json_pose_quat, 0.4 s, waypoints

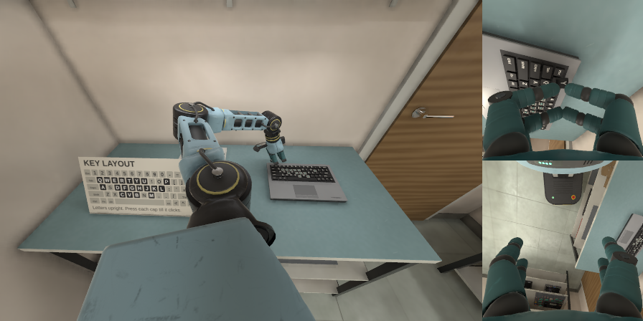R 285 -6 1236, 0 0 -100, 0 100 0, 112, tips 19 -66 131, 19 66 131, -19 66 131, -19 -66 131. L 360 601 857, 27 0 -96, 0 100 0, 5, tips 19 10 110, 19 -11 110, -19 -6 108, -19 7 108. Base. Head 77 42. Camera 70 84 1375, 16 72 -68, 98 -22 0
{"right": {"position": [0.285, -0.006, 1.236], "rotation": [0.001, 0.000, -1.000, 0.001], "gripper": 0.112, "thumb": [0.019, -0.066, 0.131], "index": [0.019, 0.066, 0.131], "middle": [-0.019, 0.066, 0.131], "ring": [-0.019, -0.066, 0.131]}, "left": {"position": [0.360, 0.601, 0.857], "rotation": [0.138, 0.001, 0.990, 0.000], "gripper": 0.005, "thumb": [0.019, 0.010, 0.110], "index": [0.019, -0.011, 0.110], "middle": [-0.019, -0.006, 0.108], "ring": [-0.019, 0.007, 0.108]}, "base": [0.000, 0.000, 0.000], "head": [1.350, 0.740]}

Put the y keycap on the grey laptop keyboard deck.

{"right": {"rotation": [0.001, 0.000, -1.000, 0.000]}, "left": {"position": [0.466, 0.545, 0.850], "rotation": [0.140, 0.116, 0.983, -0.015], "gripper": 0.000, "thumb": [0.019, 0.006, 0.107], "index": [0.019, -0.004, 0.105], "middle": [-0.019, -0.004, 0.106], "ring": [-0.019, 0.004, 0.107]}, "head": [1.348, 0.740]}
